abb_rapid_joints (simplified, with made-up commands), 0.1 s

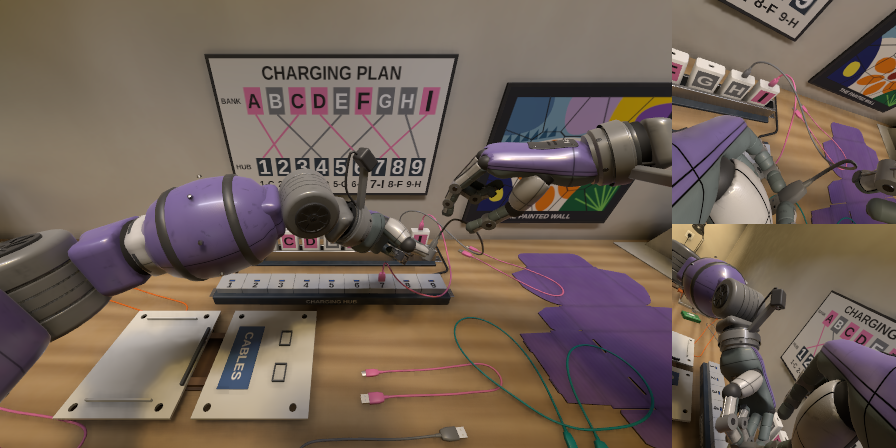R joints 142 76 -94 114 127 -46 -30, 491 -179 266, 21 35 -91, 45 79 41, 12, tips 15 27 125, 15 66 125, 6 44 74, -10 40 66. L joints 112 26 -78 104 79 -46 107, 495 -155 189, -34 -87 -36, -86 13 50, 4, tips 19 -33 107, 18 -59 107, 7 -45 63, -10 -43 56. Torso joints 340. Base. Head 0 33. Camera 200 0 441, 84 0 -54, 0 -100 0
T_ROB_R: MoveAbsJ [142.5,76.4,-94.3,113.8,127.1,-45.7,-30.4], v10, fine, tool0;
T_ROB_R: g_MoveTo 12.3;
T_ROB_R: Set_thumb [14.9,27.5,124.5];
T_ROB_R: Set_index [15.3,65.7,125.3];
T_ROB_R: Set_middle [6.2,43.9,74.1];
T_ROB_R: Set_ring [-9.8,40.1,66.1];
T_ROB_L: MoveAbsJ [111.8,26.0,-77.6,103.7,78.7,-45.9,107.2], v10, fine, tool0;
T_ROB_L: g_MoveTo 3.6;
T_ROB_L: Set_thumb [18.6,-33.1,106.5];
T_ROB_L: Set_index [18.3,-59.0,107.4];
T_ROB_L: Set_middle [6.7,-44.6,63.0];
T_ROB_L: Set_ring [-10.2,-43.0,55.7];
Set_torso [340.4];
Set_base [0.0,0.0,0.0];
Set_head [-0.1,32.7];

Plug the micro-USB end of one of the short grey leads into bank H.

T_ROB_R: MoveAbsJ [141.3,75.7,-94.4,113.0,128.3,-45.5,-31.5], v50, fine, tool0;
T_ROB_R: g_MoveTo 11.6;
T_ROB_R: Set_thumb [14.9,28.5,124.5];
T_ROB_R: Set_index [15.3,64.7,125.3];
T_ROB_R: Set_middle [6.1,44.4,74.1];
T_ROB_R: Set_ring [-9.8,40.1,66.7];
T_ROB_L: MoveAbsJ [111.8,26.0,-77.6,103.6,78.7,-45.9,107.2], v10, fine, tool0;
T_ROB_L: g_MoveTo 0.0;
T_ROB_L: Set_thumb [19.0,-39.3,104.2];
T_ROB_L: Set_index [20.0,-50.8,102.6];
T_ROB_L: Set_middle [6.7,-44.6,62.9];
Set_base [0.0,0.1,0.0];
